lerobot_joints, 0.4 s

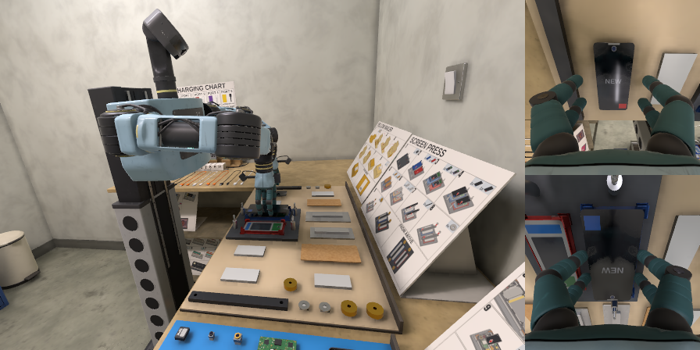R joints 87 9 -104 106 83 -77 8, 331 43 51, 0 -1 -100, 0 100 -1, 63, tips 19 -40 131, 19 40 131, -19 39 131, -19 -40 131. L joints 74 80 -96 138 -108 78 -30, 314 258 50, 0 0 -100, 0 -100 0, 79, tips 19 48 131, 19 -47 131, -19 -48 131, -19 47 131. Torso joints 659. Base. Camera 494 -720 410, -21 93 -29, 98 19 -9
{"right_j1.pos": 86.8, "right_j2.pos": 9.1, "right_j3.pos": -104.2, "right_j4.pos": 106.1, "right_j5.pos": 82.8, "right_j6.pos": -77.2, "right_j7.pos": 8.4, "right_grip.pos": 57, "right_thumb_x.pos": 18.6, "right_thumb_y.pos": -39.7, "right_thumb_z.pos": 131.0, "right_index_x.pos": 18.6, "right_index_y.pos": 39.8, "right_index_z.pos": 131.2, "right_middle_x.pos": -18.6, "right_middle_y.pos": 39.5, "right_middle_z.pos": 131.2, "right_ring_x.pos": -18.6, "right_ring_y.pos": -40.1, "right_ring_z.pos": 131.2, "left_j1.pos": 74.2, "left_j2.pos": 79.6, "left_j3.pos": -96.1, "left_j4.pos": 138.1, "left_j5.pos": -108.3, "left_j6.pos": 78.0, "left_j7.pos": -29.6, "left_grip.pos": 70, "left_thumb_x.pos": 18.5, "left_thumb_y.pos": 47.6, "left_thumb_z.pos": 130.9, "left_index_x.pos": 18.6, "left_index_y.pos": -47.3, "left_index_z.pos": 131.1, "left_middle_x.pos": -18.6, "left_middle_y.pos": -47.6, "left_middle_z.pos": 131.1, "left_ring_x.pos": -18.6, "left_ring_y.pos": 47.1, "left_ring_z.pos": 131.1, "t1.pos": 659.5, "forward.pos": 0.0, "left.pos": 0.0, "turn_left.pos": 0.0}

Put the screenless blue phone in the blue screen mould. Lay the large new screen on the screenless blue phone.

{"right_j1.pos": 86.5, "right_j2.pos": 8.3, "right_j3.pos": -104.0, "right_j4.pos": 105.4, "right_j5.pos": 82.6, "right_j6.pos": -77.0, "right_j7.pos": 8.5, "right_grip.pos": 43, "right_thumb_x.pos": 18.6, "right_thumb_y.pos": -36.4, "right_thumb_z.pos": 130.6, "right_index_x.pos": 18.6, "right_index_y.pos": 34.6, "right_index_z.pos": 131.2, "right_middle_x.pos": -18.6, "right_middle_y.pos": 34.3, "right_middle_z.pos": 131.2, "right_ring_x.pos": -18.6, "right_ring_y.pos": -35.5, "right_ring_z.pos": 131.0, "left_j1.pos": 74.2, "left_j2.pos": 79.6, "left_j3.pos": -96.1, "left_j4.pos": 138.1, "left_j5.pos": -108.3, "left_j6.pos": 77.9, "left_j7.pos": -29.6, "left_grip.pos": 70, "left_thumb_x.pos": 18.5, "left_thumb_y.pos": 48.2, "left_thumb_z.pos": 130.9, "left_index_x.pos": 18.6, "left_index_y.pos": -46.9, "left_index_z.pos": 131.1, "left_middle_x.pos": -18.6, "left_middle_y.pos": -48.0, "left_middle_z.pos": 131.0, "left_ring_x.pos": -18.6, "left_ring_y.pos": 47.6, "left_ring_z.pos": 131.0, "t1.pos": 659.5, "forward.pos": 0.0, "left.pos": 0.0, "turn_left.pos": 0.0}
